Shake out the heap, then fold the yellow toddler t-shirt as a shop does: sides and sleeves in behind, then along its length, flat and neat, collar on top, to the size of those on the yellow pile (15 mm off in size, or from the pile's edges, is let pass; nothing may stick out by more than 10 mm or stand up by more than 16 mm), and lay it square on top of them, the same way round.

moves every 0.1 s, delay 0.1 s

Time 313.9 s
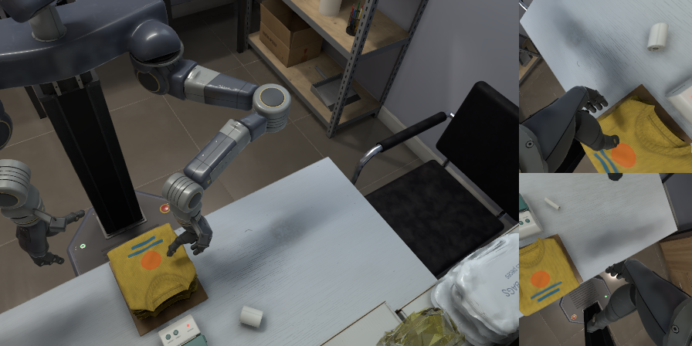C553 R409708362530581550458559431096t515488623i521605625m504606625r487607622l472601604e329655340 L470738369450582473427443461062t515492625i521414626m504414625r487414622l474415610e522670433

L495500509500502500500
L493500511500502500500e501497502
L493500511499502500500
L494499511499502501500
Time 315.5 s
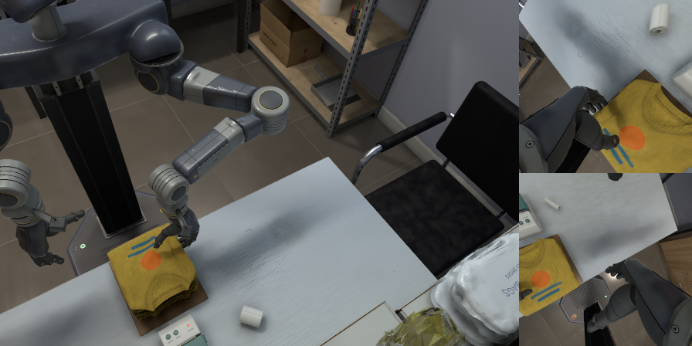C553 R409708362530581550458559431096t515488623i521605625m504606625r487607622l472601604e329655340 L461738374448582475426442465062t515492625i521414626m504414625r487414622l474415610e521671431

hold
hold
L501499502
L503499504
L505500505
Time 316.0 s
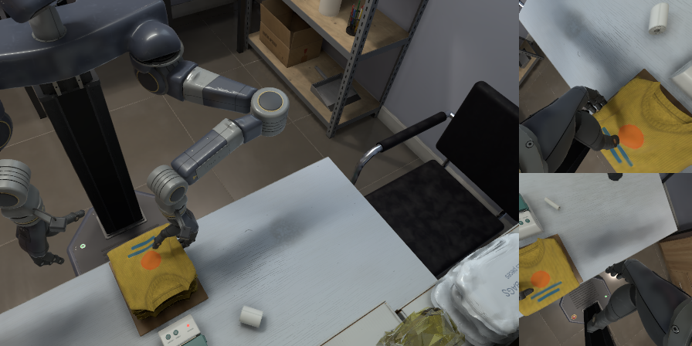C553 R409708362530581550458559431096t515488623i521605625m504606625r487607622l472601604e329655340 L461738374448582475426442465062t515492625i521414626m504414625r487414622l474415610e521671431

L507500505
L507500505
L507499505e503495507
L506499504e502495505
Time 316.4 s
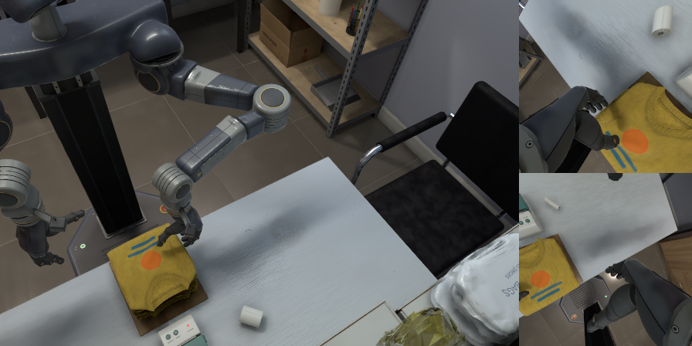C553 R409708362530581550458559431096t515488623i521605625m504606625r487607622l472601604e329655340 L464738375448582475426442465062t515492625i521414626m504414625r487414622l474415610e522671434

L504499503
L502500503
hold
hold
